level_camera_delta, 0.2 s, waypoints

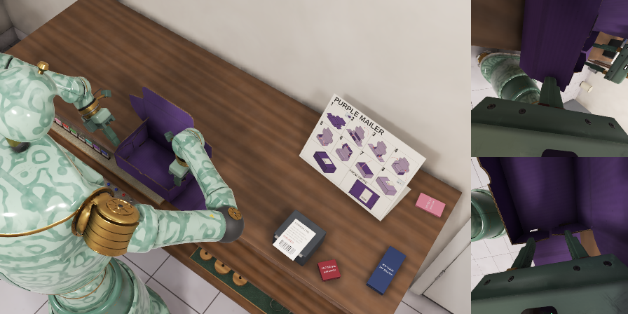R -136 1413 876, -12 99 10, 58 -1 81, 58. L -357 1362 967, 50 79 -36, 64 -62 -45, 0. Base. Camera 1493, 2 83 56, 100 -2 0

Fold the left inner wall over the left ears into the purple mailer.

R500507500500500500501 L506507500504502504540 B500500500
